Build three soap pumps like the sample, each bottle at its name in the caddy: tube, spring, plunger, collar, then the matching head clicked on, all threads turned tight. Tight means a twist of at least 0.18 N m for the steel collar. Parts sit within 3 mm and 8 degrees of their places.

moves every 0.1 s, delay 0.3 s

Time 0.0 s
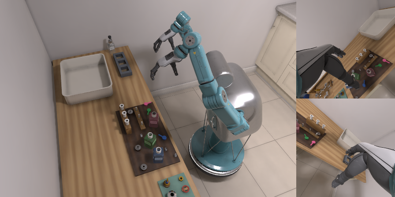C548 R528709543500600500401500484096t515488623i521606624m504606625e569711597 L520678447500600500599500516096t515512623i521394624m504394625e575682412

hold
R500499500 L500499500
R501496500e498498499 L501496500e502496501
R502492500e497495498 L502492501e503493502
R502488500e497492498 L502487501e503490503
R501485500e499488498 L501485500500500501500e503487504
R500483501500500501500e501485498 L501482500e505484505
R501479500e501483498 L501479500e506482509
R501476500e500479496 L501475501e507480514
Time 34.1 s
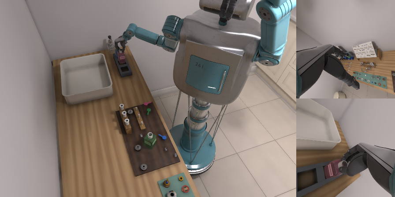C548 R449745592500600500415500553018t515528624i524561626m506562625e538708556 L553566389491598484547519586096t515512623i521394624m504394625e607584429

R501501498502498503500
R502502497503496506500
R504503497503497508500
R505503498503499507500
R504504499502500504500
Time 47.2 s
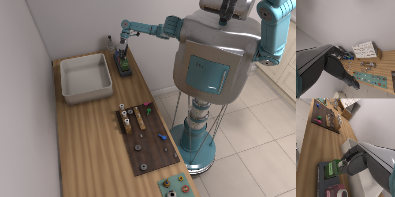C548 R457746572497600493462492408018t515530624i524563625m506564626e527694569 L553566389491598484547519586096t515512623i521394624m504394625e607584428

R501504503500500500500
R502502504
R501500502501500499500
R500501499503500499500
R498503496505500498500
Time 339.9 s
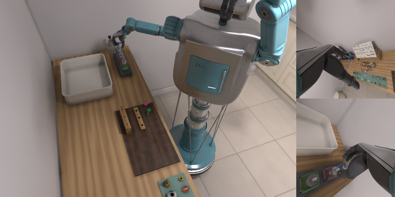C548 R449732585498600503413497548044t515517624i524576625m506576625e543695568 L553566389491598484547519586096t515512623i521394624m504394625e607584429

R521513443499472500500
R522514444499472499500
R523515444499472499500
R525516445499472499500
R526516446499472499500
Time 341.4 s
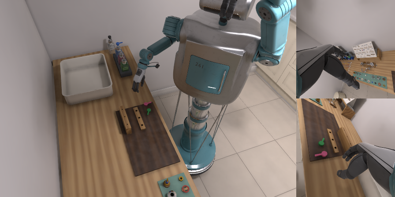C548 R488756499499600500448500414044t515517624i524576625m507576625e552694566 L553566389491598484547519586096t515512623i521394624m504394625e607584429

R507511491499492500500
R502504497
hold
hold
hold
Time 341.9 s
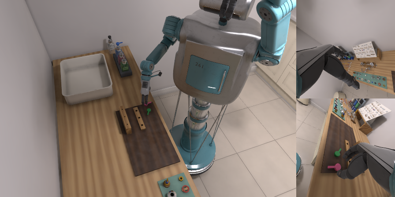C548 R497766485499600500479500402044t515517624i524576625m507576625e540699565 L553566389491598484547519586096t515512623i521394624m504394625e607584428

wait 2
R500509500t500505501i500496501m500495500
R500517499500500499500
R500518499i500496500m500495500
R499515500t500505500i500494500m500495500
R500511500t500506500i500494500m500495500
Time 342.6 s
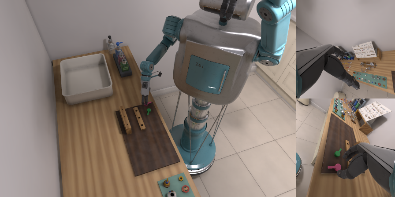C548 R497767485499600500479500402043t515517624i524575625m507575625e540700565 L553566389491598484547519586096t515512623i521394624m504394625e607584428

R500507500i500495500m500495500
R500504500t500505500i499494500m500495500
Rt500506500i500494500m500495500
Rt500506500i500494500m500495500
Rt500500499i500494500m500500499
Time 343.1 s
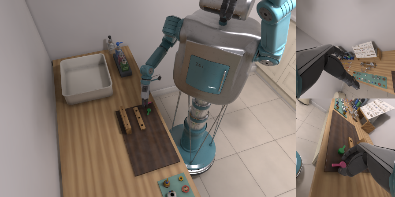C548 R497775484500600500479500402026t515526625i524567626m506567625e538702563 L553566389491598484547519586096t515512623i521394624m504394625e607584428

Rt501514496i499494498m500494497
Rt503527490i498488495m499488494
Rt504532487i497487494m499486494
R500498501t503525491i497489496m499488496
R498488503
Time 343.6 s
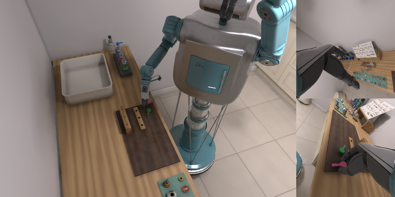C548 R497775484500600500479500402020t515528625i524561626m507564625e538702563 L553566389491598484547519586096t515512623i521394624m504394625e607584428

R494477506t502523492i498488496m500488495
R485470517e492482516
R476466529501501500500
R469467536t502525490i498487495m499487494e490472521
R465470540500501500500t502528489i497485495m499485494e502484511
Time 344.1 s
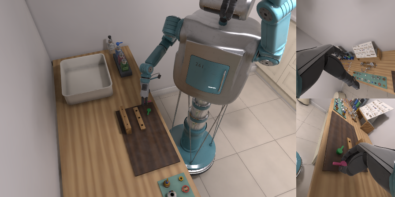C548 R496770486500600500478500402017t516531624i524562626m506564625e538699565 L553566389491598484547519586096t515512623i521394624m504394625e607584428

R463473544t503531487i497484494m499484493e513499501
R464474546500501500500t503533485i496483493m499483492e513510493
R466476548500502500500e508515489
R468478550t503532486e499514490
R469479552e490506496
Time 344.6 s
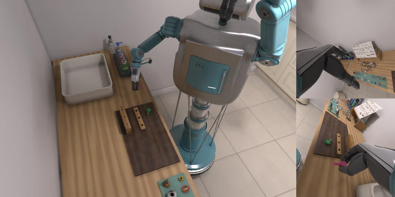C548 R480753505500600500477500403017t516531624i524561625m506563625e537690572 L553566389491598484547519586096t515512623i521394624m504394625e607584429

R471481553501501500500e484497503
R473483555501502500500e482497503
R476485557e481494504 Le500500500
R480488558
R483491560501501500500
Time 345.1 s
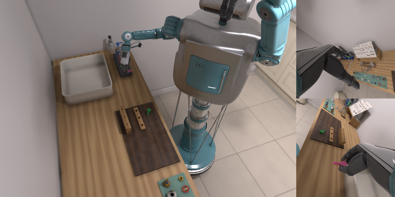C548 R462740535500600500475500403016t516531624i523561625m504563625e533694570 L553566389491598484547519586096t515512623i521394624m504394625e606584430

R486494562501502500500t501532486
R488496562
R490499561501501500500
R491502557501501500500
R493507545
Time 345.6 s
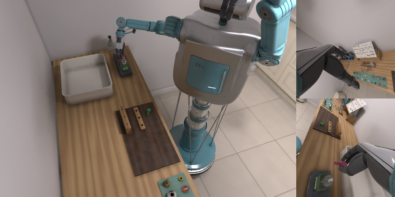C548 R453735564500600499473499404016t516531624i523561625m504563625e524687573 L553566389491598484547519586096t515512623i521394624m504394625e607584429

R495512531502501499500
R498509516502501499500
hold
hold
R500501501
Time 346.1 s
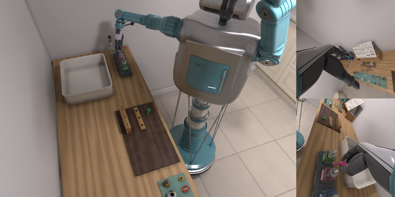C548 R449737590500600499471499404016t515531624i523561625m504563625e507678574 L553566389491598484547519586096t515512623i521394624m504394625e607584429

hold
hold
hold
hold
R501503501500496501500t501532486
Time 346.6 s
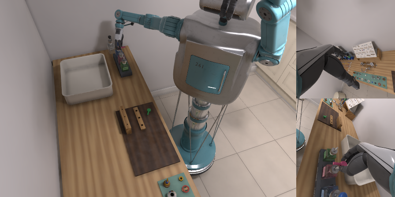C548 R449738591501600500471500404016t515531624i523561625m504563625e507678574 L553566389491598484547519586096t515512623i521394624m504394625e607584429

R502506502499493501500
R501505501
R500504500
R501503500
R501503500
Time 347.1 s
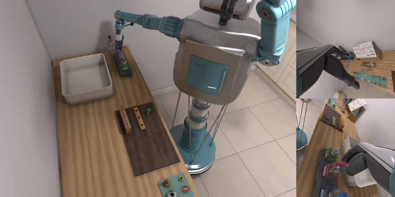C548 R450739592500600499477499403016t514531624i523561625m504563625e504677573 L553566389491598484547519586096t515512623i521394624m504394625e607584429

hold
hold
hold
R500503501
R500505501
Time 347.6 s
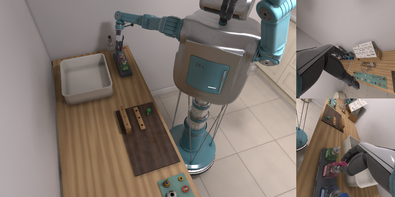C548 R450740592500600499477499403016t514531624i523561625m504563625e503677572 L553566389491598484547519586096t515512623i521394624m504394625e607584429

R500508500
R500511500t501531486m501483492
R500512500
R500513501
R500514501t506534485m500484493
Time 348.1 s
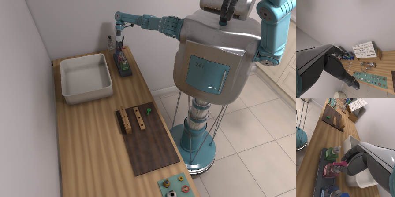C548 R450741592499600499477499403016t514531624i523561625m504563625e502677572 L554566389491598484547519586096t515512623i521394624m504394625e607584429

R501514501
R501514501
R500512501
R501512501
hold
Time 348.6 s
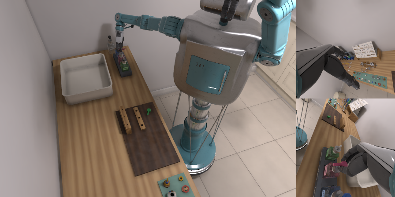C548 R450743591499600499477499403016t514530624i523560625m505563624e500678570 L554566389491598484547519586096t515512623i521394624m504394625e607584429

hold
hold
R501508501
R501504501
R500502501
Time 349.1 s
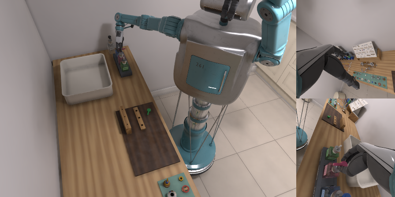C548 R450743591499600499477499403016t514530624i523560625m505563624e499677570 L554566389491598484547519586096t515512623i521394624m504394625e607584429

R500500500500500500500
R501499500
R500498500
hold
hold
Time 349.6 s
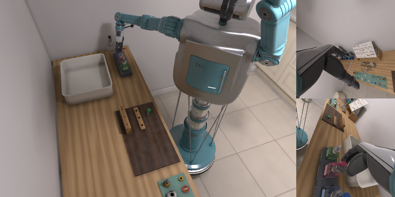C548 R450742592499600499477499403016t514530624i523560625m505563624e501678571 L553566389491598484547519586096t515512623i521394624m504394625e607584429

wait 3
Rt502518495i499492498m500492497
R500500500500499500500t500499500i500499500m500499500
Ri500501500m500501500
R500500500500500500500t500499500i500501500m500502500
Rt500499500i500502500m500502500
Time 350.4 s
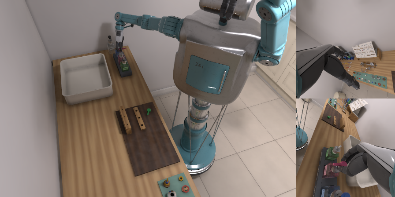C548 R450742592499600499477499403017t514530624i523561625m505563625e502678571 L553566389491598484547519586096t515512623i521394624m504394625e607584429

R500498500t500498500i499503500m500503500
R500485500t501492500i500510500m500509500
R501472496500499500500t501490500i500513500m501512500
R503472476500492500500m501508500
R504481455500484500500
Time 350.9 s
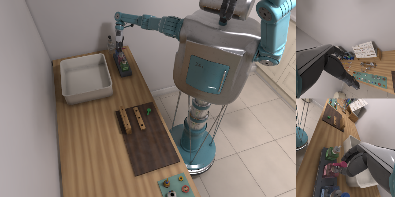C548 R450741592499600499478499403024t514526624i523564625m505567625e502678572 L553566389491598484547519586096t515512623i521394624m504394625e607584429

R505494442500480500500t500499500i501502500
R505505437500478499500e509514496
R506510436499477499500e502513494
R508512436499477500500
R511513436499477500500
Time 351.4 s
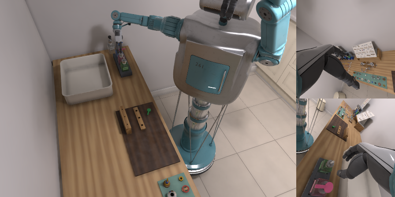C548 R451731572499600501501501400044t515517624i524576625m506576625e513680575 L553566389491598484547519586096t515512623i521394624m504394625e607584429

R513514437499477500500
R516514438499477500500
R519515439499477500500
R522516441499477500500
R525516443500477499500
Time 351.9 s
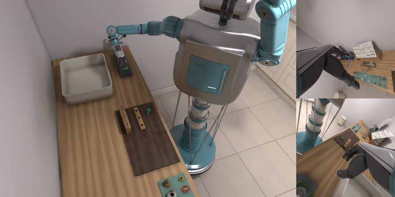C548 R456738539500600501542501409044t515517624i524576625m506576625e512687571 L553566389491598484547519586096t515512623i521394624m504394625e607584430

R529517445500477499500
R533517447499477500500
R537518451499478500500
R540519453499478500500
R542519455500477500500
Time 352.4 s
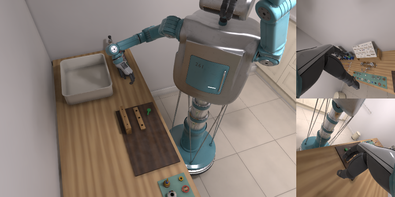C548 R471747505500600501579500438044t515517624i524576625m506576625e503694562 L553566389491598484547519586096t515512623i521394624m504394625e607584430

R542520456500477500500
R541521457499478500500
R538522460499480499500
R529522470500483499500
R518521481500487500500
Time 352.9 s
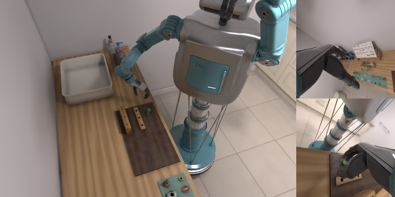C548 R491757483499600501596501472044t515517624i524576625m506576625e496700551 L553566389491598484547519586096t515512623i521394624m504394625e607584430

R509513491499493500500
hold
hold
R500500500
hold
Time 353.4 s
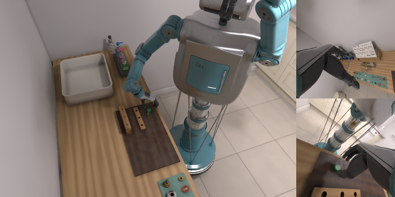C548 R502766471499600500600501495044t515517624i524576625m506576625e494708536 L553566389491598484547519586096t515512623i521394624m504394625e607584430

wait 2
R499509500t500503500i500497500m500498500
R499517500t500505500i500495500m500495500
R499519500t500505500i500495500e507506496
R499516500t500504500i500495500m500496500
R500512500t500504500i500495500m500496500
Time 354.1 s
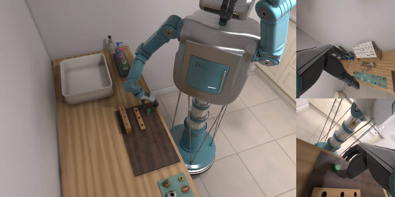C548 R502767471500600500600500494043t515518624i524576625m506576625e494709536 L553566389491598484547519586096t515512623i521394624m504394625e607584430

R500507501t500504500i500495500m500496500
R500503501t500504500i500495500m500496500
R500501500t500504500i500495500m500496500
Rt500504500i500495500m500496500
Rt500504500i500494500m500496500
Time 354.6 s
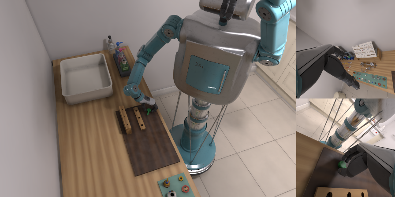C548 R502775471500600500600500494029t515524624i524568625m506569625e497711534 L553566389491598484547519586096t515512623i521394624m504394625e607584429

Rt500499500i500499500m500496500
Rm500495500
Rt501508498i499495498m500498499
R500499501500501500500t502522494i498489497m500494497
R498489502500504500500t502524493i498488497m500494497
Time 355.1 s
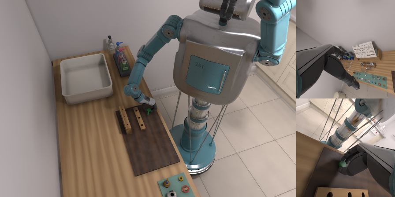C548 R502775471500600500600500494021t515527625i525562626m506564625e497711534 L553566389491598484547519586096t515512623i521394624m504394625e607584429

R495479505500509500500t502524492i498487496m499491496
R488475510500520500500t503524491i497486495m499490495
R482477515500530499500
R477480519500534499500t504525491i497485494m500489495e518489535
R475483521500534500500t504528489i497483493m500488494
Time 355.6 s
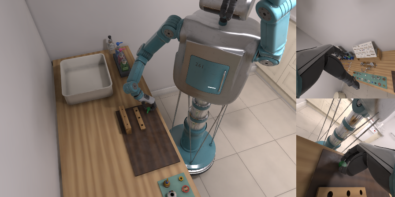C548 R501770472500600500599500488018t515530624i525562626m506563625e496709537 L553566389491598484547519586096t515512623i521394624m504394625e607584429

R475486522500534500500t504532487i497482493m499486494
R475488522500535500500t505533486i496481493
R475488522500535500500
R475488523501534500500
R476489524501534500500e532499512
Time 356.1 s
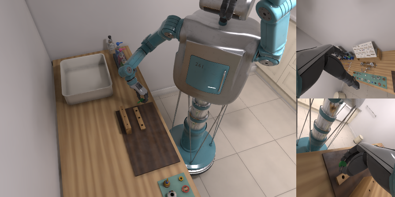C548 R489760482500600500575500434017t514530624i524561626m506562624e506703554 L553566389491598484547519586096t515512623i521394624m504394625e607584429

R476489525500534501500t505530488i498481492m501487494
R477489525500534501500t505531487
R478489526500535500500t505532486i497480492m500486493
R479489527500535500500i495482492
R480489527501534500500t505530488i495484493m499487494
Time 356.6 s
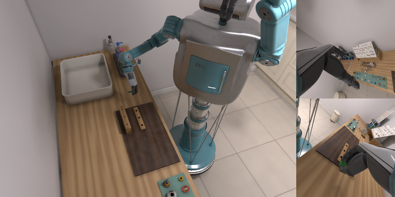C548 R476754495500600500520500402017t514530624i524562626m505562625e522701562 L553566389491598484547519586096t515512623i521394624m504394625e607584429

R482489528501534500500t506532486i495482492m500486493
R483490529500535501500t506530488i496483493m500487494e526506493
R484490531500535501500t506531487i496482493e524508490 Le500500500
R486490531500534500500t506528489i496483494m500488495e520508488
R488490531500534500500t505527490i497484494m500489495
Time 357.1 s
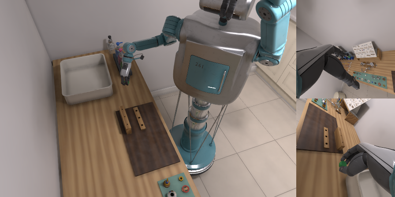C548 R465748510501600500457500410016t514530624i525561625m506562624e536701564 L553566389491598484547519586096t515512623i521394624m504394625e607584429

R489491532500535500500t505528489i497483493m500488495
R491491533501535500500t505531487i497481492m499487494
R493492535501535500500t505533486i496480492m499486494
R496492535500534500500
R498493535500534500500
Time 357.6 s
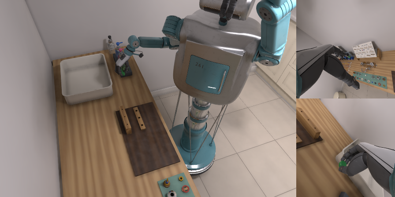C548 R458742527500600499411500454017t515530624i524561626m506562625e547705557 L553566389491598484547519586096t515512623i521394624m504394625e607584429

R499493535501535500500
R499494535501535500500
R499494535500535500500
R499494535500534500500
R499495535501534500500
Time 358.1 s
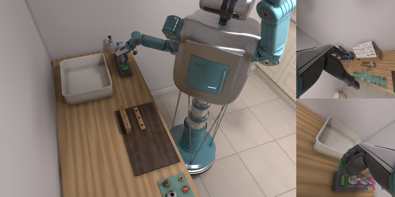C548 R456738546500600499401500516017t515530624i524561626m506562625e549711549 L553566389491598484547519586096t515512623i521394624m504394625e607584429

R499498534501534500500
R499503531501532500500
R499508525500528499500
R499507514500517499500
R499503504501506500500t504530488i497481493m500488495
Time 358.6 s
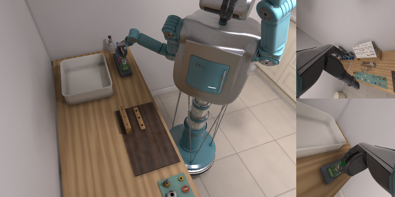C548 R456736565499600499431500572017t515530624i524561626m506562625e541716543 L553566389491598484547519586096t515512623i521394624m504394625e607584429

R500500500t504527490i497483493m500489495
Rt503523492i497485494m500491496
hold
hold
hold
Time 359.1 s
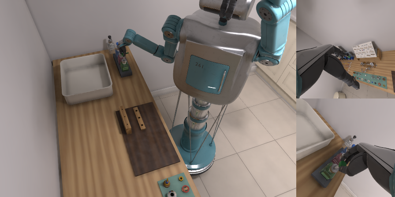C548 R456738572500600500453500588017t515530624i525561626m506562625e535718541 L553566389491598484547519586096t515512623i521394624m504394625e607584429

hold
R500501500500502501500
R499502499501505501500
R499503499501506502500
R499502499501505502500
R500503500501503501500
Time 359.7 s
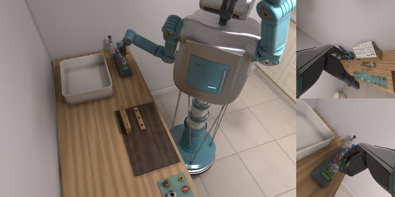C548 R456738572499600501455499589017t515529624i525561625m506562625e535718540 L553566389491598484547519586096t515512623i521394624m504394625e607584429

R500503500
R500504500
R500504500
hold
hold
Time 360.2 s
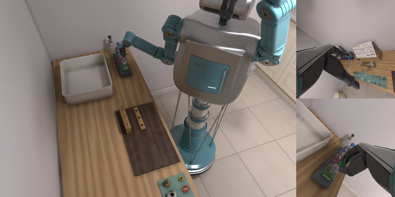C548 R456740571497600502460497592017t515529624i525561625m506562625e535719538 L553566389491598484547519586096t515512623i521394624m504394625e607584429

hold
R500503500
R500505500t504526491i497484494
R500507500t505529489i496483493m499489495
R501510500t505532487i496481493m499487495
R501512499t506533486i496480492m499487494
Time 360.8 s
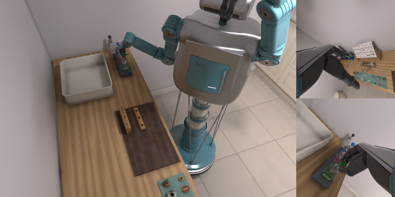C548 R456740571497600502460497591017t515529624i525561625m506562625e535719538 L553566389491598484547519586096t515512623i521394624m504394625e607584429

R500513499
R500514500
R501514500t504533486i495483493m500487494
R501511500
R500512500
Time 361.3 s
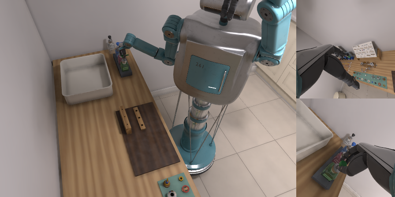C548 R456743571496600503460496591016t515530624i526560625m505561624e536719537 L554566389491598484547519586096t515512623i521394624m504394625e607584429

hold
hold
R501508500
R501504500
R500502500
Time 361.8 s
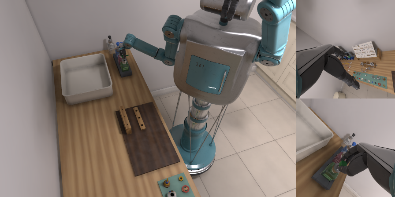C548 R456743571496600503460496591016t515530624i525561625m506562624e536719537 L554566389491598484547519586096t515512623i521394624m504394625e607584429

R500499500
R500498500
R500498500
Rt504527490i496485495m500489496
Rt503523491i497487495m500490496
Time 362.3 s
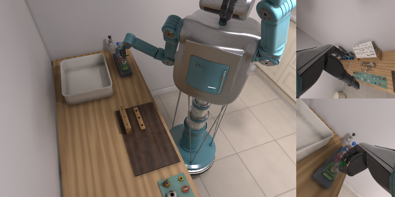C548 R456742571497600502460497592016t515530624i525561626m506562624e536719537 L553566389491598484547519586096t515512623i521394624m504394625e607584429

Rt503523492
Ri497486495
hold
hold
hold
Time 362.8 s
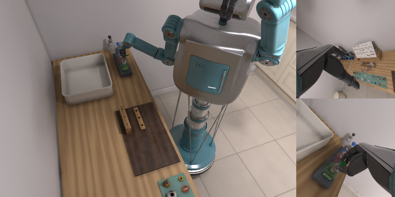C548 R456742571497600502460497591017t514530624i525562626m506562625e536719537 L553566389491598484547519586096t515512623i521394624m504394625e607584429

hold
Rt502518495i498490497m500492497
R500500500500499500500t501506499i499496499m500497499
Rt500499500i500501500m500501500
R500500500500501500500
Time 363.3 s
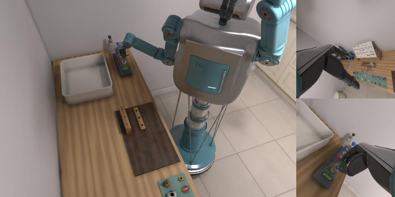C548 R456742571497600502460497591017t514530624i524562626m506562625e536719537 L553566389491598484547519586096t515512623i521394624m504394625e607584429

Rt500499500i500502500m500502500
R500498500t500498500i500502500m500502500
R501487503t500495500i500507500m500506500
R503476509t501490499i499512499m500512500
R509475525t501486499i499516499m500516500
